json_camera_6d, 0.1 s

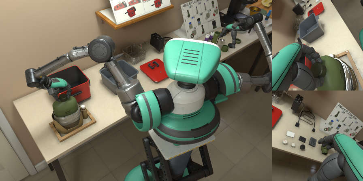R 540 -294 1428, -3 70 72, -41 -66 62, 96, tips 15 -12 123, 21 106 124, 4 106 125, -13 107 122, -28 104 102. L -360 35 1196, -3 69 72, -66 53 -54, 32, tips 10 -24 123, 24 -69 125, 7 -73 126, -10 -43 56, -22 -42 51. Base. Camera 1985, 3 -70 -72
{"right": {"position": [0.540, -0.294, 1.428], "rotation": [-0.911, 0.274, -0.308, -0.411, -0.664, 0.625], "gripper": 0.096, "thumb": [0.015, -0.012, 0.123], "index": [0.021, 0.106, 0.124], "middle": [0.004, 0.106, 0.125], "ring": [-0.013, 0.107, 0.122], "little": [-0.028, 0.104, 0.102]}, "left": {"position": [-0.360, 0.035, 1.196], "rotation": [0.749, 0.494, -0.441, -0.661, 0.525, -0.536], "gripper": 0.032, "thumb": [0.010, -0.024, 0.123], "index": [0.024, -0.069, 0.125], "middle": [0.007, -0.073, 0.126], "ring": [-0.010, -0.043, 0.056], "little": [-0.022, -0.042, 0.051]}, "base": [0.000, 0.000, 0.000]}

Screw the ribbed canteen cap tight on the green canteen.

{"right": {"position": [0.540, -0.294, 1.428], "rotation": [-0.911, 0.274, -0.308, -0.411, -0.664, 0.625], "gripper": 0.096, "thumb": [0.015, -0.012, 0.123], "index": [0.021, 0.106, 0.124], "middle": [0.004, 0.106, 0.125], "ring": [-0.013, 0.107, 0.122], "little": [-0.028, 0.104, 0.102]}, "left": {"position": [-0.360, 0.035, 1.196], "rotation": [0.815, 0.432, -0.386, -0.579, 0.570, -0.583], "gripper": 0.017, "thumb": [0.013, -0.039, 0.120], "index": [0.023, -0.064, 0.124], "middle": [0.007, -0.061, 0.122], "ring": [-0.010, -0.043, 0.056], "little": [-0.021, -0.041, 0.051]}, "base": [0.000, 0.000, 0.000]}
